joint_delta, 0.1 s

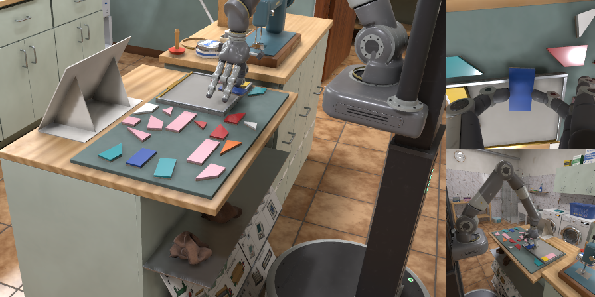R joints 10 30 5 116 -11 40 -105, 537 -38 70, 0 4 -100, 1 100 4, 38, tips 0 -32 158, 30 115 165, 0 30 160, -30 114 166. Torso joints 780. Base. Camera -215 1496 756, 40 -78 -48, -88 -48 5

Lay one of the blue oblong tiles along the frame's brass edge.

R434538454425529533671485t500502499i500501500m500496498r500500500 B500500500
